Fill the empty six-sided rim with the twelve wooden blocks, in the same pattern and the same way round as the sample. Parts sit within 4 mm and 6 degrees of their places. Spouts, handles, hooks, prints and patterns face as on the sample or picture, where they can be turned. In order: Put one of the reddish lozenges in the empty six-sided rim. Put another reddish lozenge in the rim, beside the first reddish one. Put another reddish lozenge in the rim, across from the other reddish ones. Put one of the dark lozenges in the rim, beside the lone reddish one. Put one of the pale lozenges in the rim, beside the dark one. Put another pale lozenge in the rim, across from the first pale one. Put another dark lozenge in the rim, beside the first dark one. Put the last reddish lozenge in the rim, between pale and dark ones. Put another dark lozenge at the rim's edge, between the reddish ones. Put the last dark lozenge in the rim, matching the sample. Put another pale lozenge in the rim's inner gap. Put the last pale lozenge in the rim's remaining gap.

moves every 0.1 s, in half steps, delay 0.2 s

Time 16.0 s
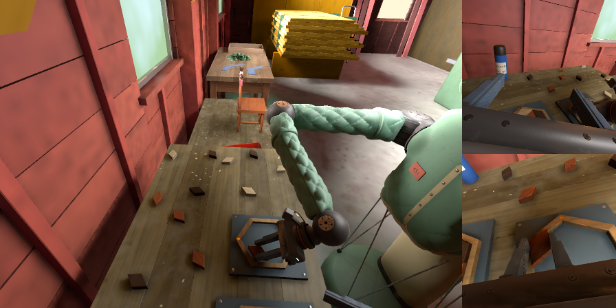C536 R522652339419558504505500600034e556601461 L536603279413511549550512586110e685654204

R500508498
R500506498
R502504500
R502502502498500500500
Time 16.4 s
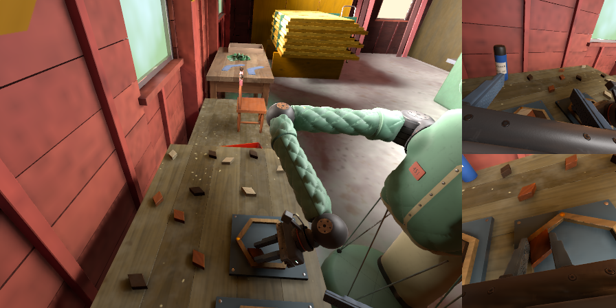C536 R522655339419558505505500600034e556602460 L536603279414511549550513586110e685654204

hold
hold
R502496502500500500500
hold
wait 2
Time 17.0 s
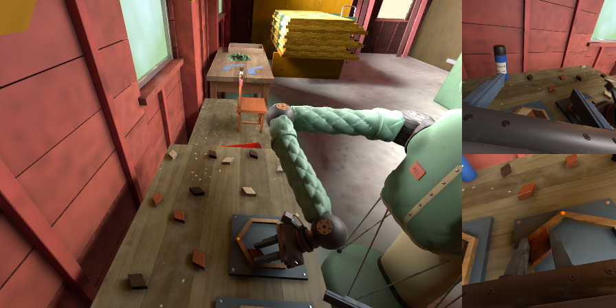C536 R522655339419558504505500600034e556602461 L536603279414511549550512586110e685654204

R502496502500500500510
R502498502500500500506
hold
hold
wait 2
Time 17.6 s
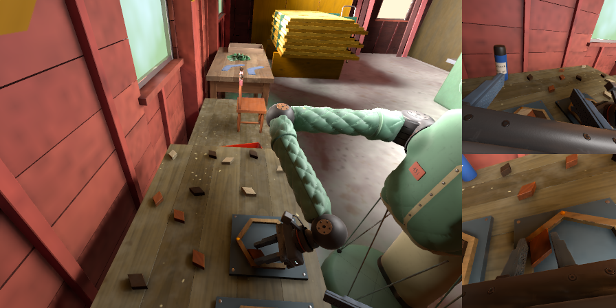C536 R522655339419558504505500600040e556603461 L536603279414511549550512586110e685654204

R502480502
R498466502500502500512
R480462500500506500500
R458468500500512500500
R434478501500518500500
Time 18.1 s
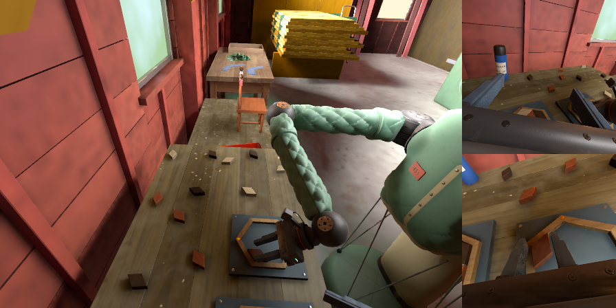C536 R520650339419558506507500600041e556600460 L536603279413511549550513586110e685654204

R417488502498522500500
R410494499498524500500e499508452
R410498499500524500500
R409504501500524500500
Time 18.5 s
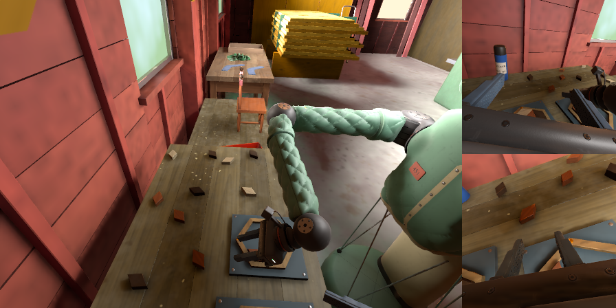C536 R503648338421559518522500598052e556600454 L535604279413511549550512586110e685654204

R411510501500522500500
R421516502500520500500
R436522502500518500500
R462524500500514502500
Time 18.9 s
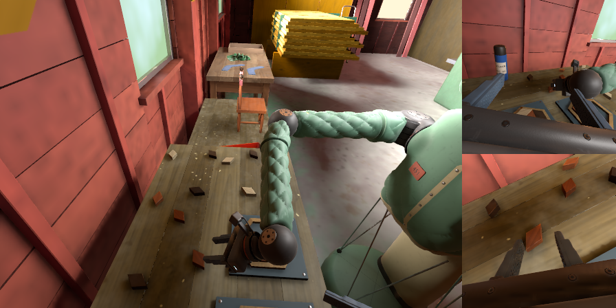C536 R484650338426560531538500592052e556603444 L536604279413511549550512586110e685654204

R486520501500508502500
R498512502
hold
hold
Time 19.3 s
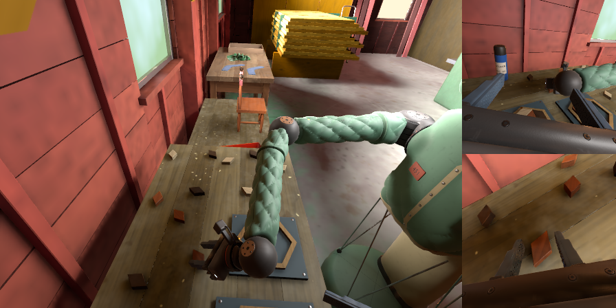C536 R479655338428559536545500590052e557606438 L536603279414511549550512586110e685654204

hold
R502508502500496500500
R500516502498494500478
R500512504
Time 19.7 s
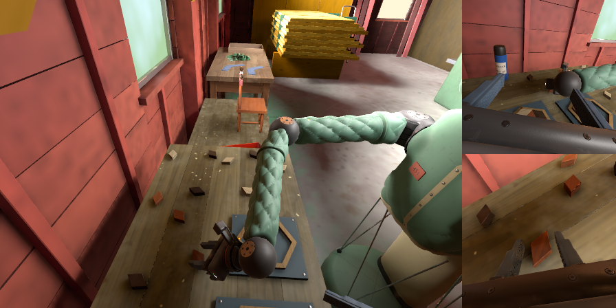C536 R478656338428559535544500590052e556607439 L536603279413511549550513586110e685654204

R500502502500498502500
hold
hold
hold
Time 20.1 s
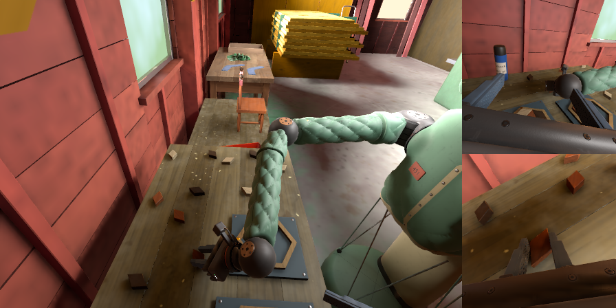C536 R478658338427559534542500591034e556608440 L536603279413511549550513586110e685654204

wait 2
R506476503
R514454503500496500500
R540438502500490500500
R570440503500484500500
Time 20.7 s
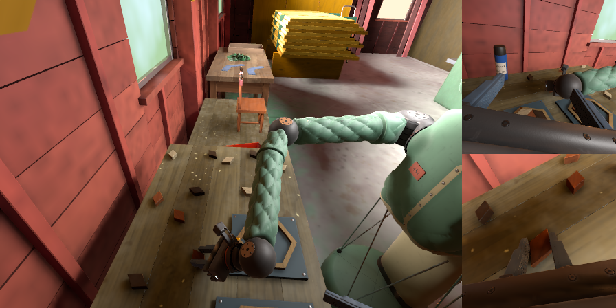C536 R479655338426559533541500591034e556605441 L535604279414511549550512586110e685654204

R592454505500482500500
R604470506500482498500e500480538
R610486505500480498500
R610492503500480498500
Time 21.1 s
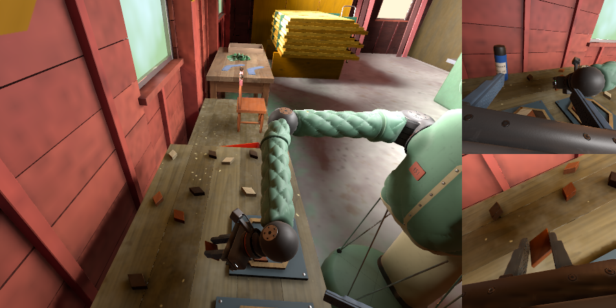C536 R494645338423559524530500595034e556599451 L536603279414511549550513586110e685654204

R610498503500480500500
R608504505500480500500e502480516
R598512504500482500500e503462506
R582516504500486498500e502476500
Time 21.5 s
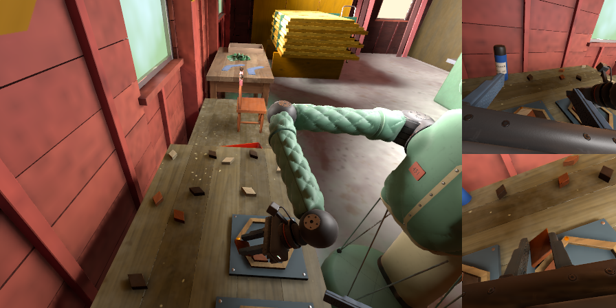C536 R517644339420559513516500599034e556596458 L536603279414511549550513586110e685654204

R558522504500490498500e500500498
R530522503500492498500
R510512501
R504502502
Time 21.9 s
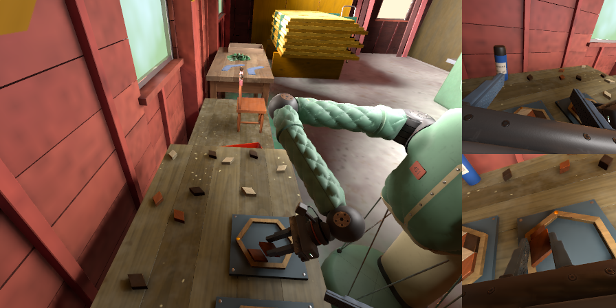C536 R532648339420559505506500600034e557592459 L536604279414511549550513586110e685654204

hold
hold
hold
R502500502
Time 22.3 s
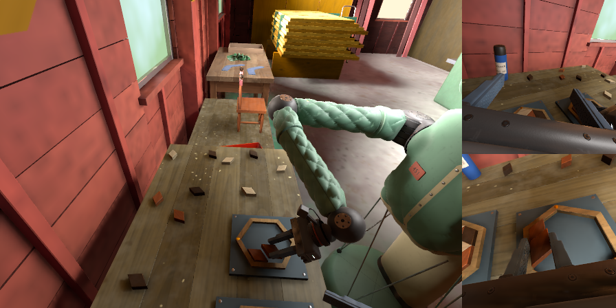C536 R532649339420560504505500600034e557593460 L536603279414511549550513586110e685654204

R502502502
R502504502
R502506502
R502508502
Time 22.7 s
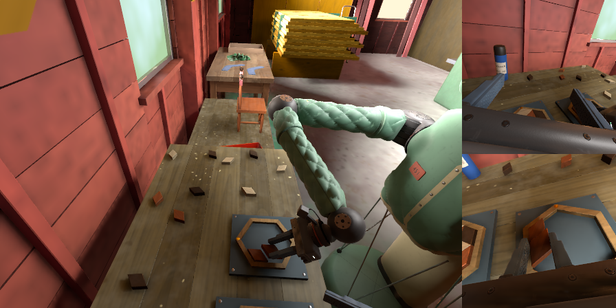C536 R532650339420560504505500600034e557593460 L536603279414511549550512586110e685654204

R502508500
R502508500
R502508500
R502506498
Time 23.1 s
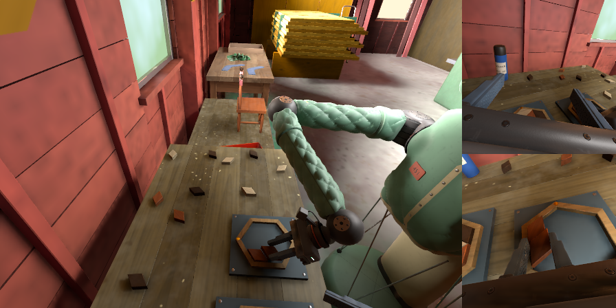C536 R532652339420560504505500600034e557595459 L536603279413511549550513586110e685654204

R502506496
R502504498
R502502500
hold
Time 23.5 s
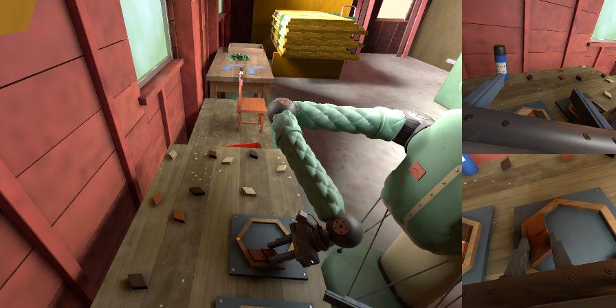C536 R532655338420560504505500600034e556596458 L536603279413511549550512586110e685654204

hold
R502498502500500500510
R502498502500500500506
hold
hold
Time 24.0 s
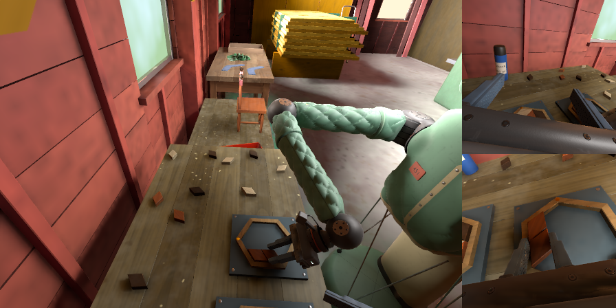C536 R532655338420560504505500600044e556596458 L536603279414511549550513586110e685654204

hold
hold
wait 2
R502480502
R498466504500502500512
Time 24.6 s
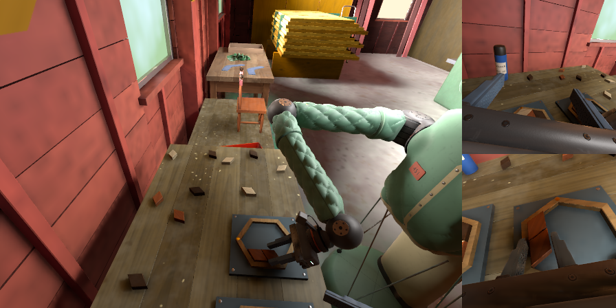C536 R532655338420560504505500600040e556596458 L536603279414511549550513586110e685654204

R478462516500508500500
R451468531500516502500
R425480549500522502500e501498514
R412488558500524500500e500502516
